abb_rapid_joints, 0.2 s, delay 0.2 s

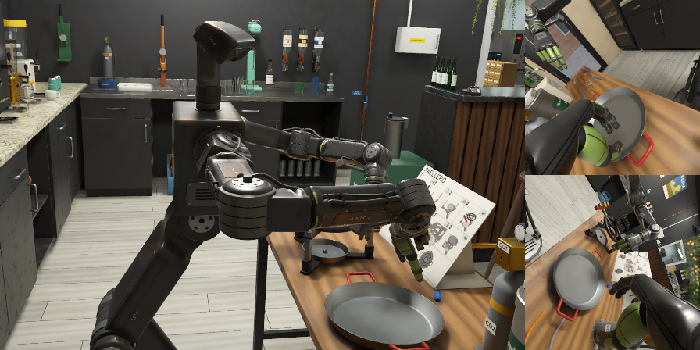R joints 65 93 -64 98 130 -65 -93, 415 -423 265, 39 1 -92, 12 99 6, 66, tips 15 8 125, 24 89 126, 6 89 125, -10 41 66, -21 39 60. L joints 74 13 -75 75 102 -74 -55, 458 -61 182, 0 1 -100, 36 93 0, 20, tips 15 -30 124, 23 -66 125, 6 -66 125, -10 -40 66, -21 -39 59. Torso joints 457. Base. Camera -79 -1333 734, 18 94 -28, 98 -17 5
T_ROB_R: MoveAbsJ [65.1,92.8,-64.2,98.1,129.9,-64.6,-93.1], vmax, fine, tool0;
T_ROB_R: g_MoveTo 66.2;
T_ROB_R: Set_thumb [14.9,7.6,124.6];
T_ROB_R: Set_index [23.5,88.6,125.6];
T_ROB_R: Set_middle [6.1,89.1,125.4];
T_ROB_R: Set_ring [-9.6,40.6,66.2];
T_ROB_R: Set_little [-21.4,39.3,59.6];
T_ROB_L: MoveAbsJ [73.9,13.3,-75.3,75.4,101.7,-74.0,-54.8], vmax, fine, tool0;
T_ROB_L: g_MoveTo 20.4;
T_ROB_L: Set_thumb [15.5,-30.4,123.8];
T_ROB_L: Set_index [23.5,-65.6,124.9];
T_ROB_L: Set_middle [6.3,-66.0,125.0];
T_ROB_L: Set_ring [-9.8,-40.1,65.5];
T_ROB_L: Set_little [-21.1,-39.3,58.8];
Set_torso [456.7];
Set_base [0.0,0.0,0.0];

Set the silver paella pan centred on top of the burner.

T_ROB_R: MoveAbsJ [58.9,81.9,-69.2,89.2,124.9,-61.4,-99.7], vmax, fine, tool0;
T_ROB_R: g_MoveTo 32.4;
T_ROB_R: Set_thumb [14.8,24.9,124.6];
T_ROB_R: Set_index [23.5,70.4,125.7];
T_ROB_R: Set_middle [6.1,69.3,125.5];
T_ROB_R: Set_ring [-9.6,40.6,66.1];
T_ROB_R: Set_little [-21.2,39.3,59.6];
T_ROB_L: MoveAbsJ [66.2,21.2,-80.4,83.1,90.2,-56.8,-38.6], vmax, fine, tool0;
T_ROB_L: g_MoveTo 22.3;
T_ROB_L: Set_thumb [14.5,-28.1,124.7];
T_ROB_L: Set_index [23.5,-66.1,125.9];
T_ROB_L: Set_middle [6.3,-66.1,125.4];
T_ROB_L: Set_ring [-9.9,-40.0,65.9];
T_ROB_L: Set_little [-21.2,-39.2,59.9];
Set_base [0.0,-0.1,0.0];
